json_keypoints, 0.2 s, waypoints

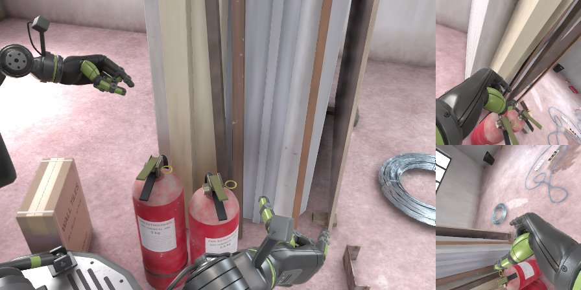R 433 -253 585, 68 71 -18, 59 -67 -45, 69, tips 15 -10 123, 15 104 124, 6 43 74, -10 40 66, -22 39 59. L 380 231 623, 51 -74 -44, -81 -59 5, 11, tips 15 -27 125, 15 -63 126, 6 -43 74, -10 -40 66, -21 -39 59. Camera 77 -519 1060, 48 63 -61, 80 -60 1
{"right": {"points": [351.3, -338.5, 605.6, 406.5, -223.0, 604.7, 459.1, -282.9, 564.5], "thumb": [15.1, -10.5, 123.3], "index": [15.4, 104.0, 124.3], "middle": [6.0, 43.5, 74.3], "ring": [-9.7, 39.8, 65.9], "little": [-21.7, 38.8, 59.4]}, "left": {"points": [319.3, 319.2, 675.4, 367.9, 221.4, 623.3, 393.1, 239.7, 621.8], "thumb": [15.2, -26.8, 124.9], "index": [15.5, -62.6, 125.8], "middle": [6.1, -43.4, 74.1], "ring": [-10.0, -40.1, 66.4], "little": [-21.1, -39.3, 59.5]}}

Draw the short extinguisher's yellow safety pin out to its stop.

{"right": {"points": [345.5, -323.9, 587.5, 400.2, -208.1, 591.6, 449.5, -264.2, 542.6], "thumb": [14.7, -10.5, 123.4], "index": [15.4, 104.2, 124.3], "middle": [6.0, 43.5, 74.6], "ring": [-9.8, 40.1, 66.0], "little": [-21.0, 38.8, 58.8]}, "left": {"points": [336.3, 286.0, 675.3, 382.1, 194.8, 611.0, 401.8, 208.9, 609.6], "thumb": [15.7, -33.8, 122.9], "index": [16.5, -55.1, 123.3], "middle": [6.1, -43.4, 73.6], "ring": [-10.1, -40.2, 65.3], "little": [-21.6, -39.2, 59.4]}}
